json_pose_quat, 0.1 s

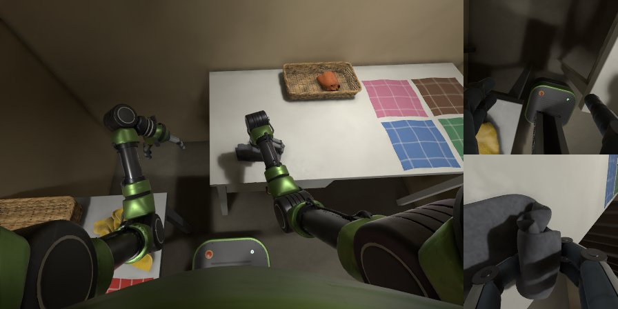R 538 -234 843, -11 -72 -68, -11 -67 73, 5, tips 0 -11 144, 12 11 146, -12 11 146. L 507 239 947, 0 0 -100, 17 -98 0, 116, tips 0 67 145, 12 -66 147, -12 -66 147. Base. Head -3 62. Camera 98 -3 1663, 47 -2 -88, -5 -100 0
{"right": {"position": [0.538, -0.234, 0.843], "rotation": [0.398, 0.914, -0.070, -0.028], "gripper": 0.005, "thumb": [0.000, -0.011, 0.144], "index": [0.012, 0.011, 0.146], "middle": [-0.012, 0.011, 0.146]}, "left": {"position": [0.507, 0.239, 0.947], "rotation": [0.001, 0.996, 0.087, -0.001], "gripper": 0.116, "thumb": [0.000, 0.067, 0.145], "index": [0.012, -0.066, 0.147], "middle": [-0.012, -0.066, 0.147]}, "base": [0.000, 0.000, 0.000], "head": [-0.052, 1.082]}

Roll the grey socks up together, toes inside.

{"right": {"position": [0.539, -0.227, 0.842], "rotation": [0.349, 0.934, -0.075, -0.028], "gripper": 0.011, "thumb": [0.000, -0.016, 0.145], "index": [0.012, 0.016, 0.146], "middle": [-0.012, 0.015, 0.146]}, "left": {"thumb": [0.000, 0.067, 0.146]}}
